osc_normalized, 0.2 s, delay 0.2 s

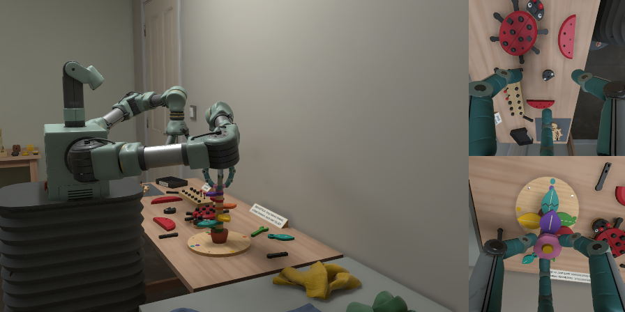R 466 -137 218, -1 0 -100, 31 95 0, 35, tips 0 -24 146, 21 16 146, -25 10 146. L 426 202 266, 0 0 -100, -84 -55 0, 81, tips 0 48 147, 42 -24 146, -42 -24 147. Base. Camera -71 -1409 549, 42 89 -17, 91 -42 1

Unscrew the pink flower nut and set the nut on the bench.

[0.000, 0.000, 0.000, 0.001, 0.000, 0.651, 0.71, 0.000, 0.000, 0.000, -0.006, -0.005, -0.005, 0.001, -0.006, -0.003, 0.002, -0.001, 0.000, 0.000, 0.000, 0.000, -0.14, 0.000, 0.000, 0.000, 0.000, 0.000, 0.000, 0.000, 0.000, 0.000, 0.000, 0.000, 0.000]
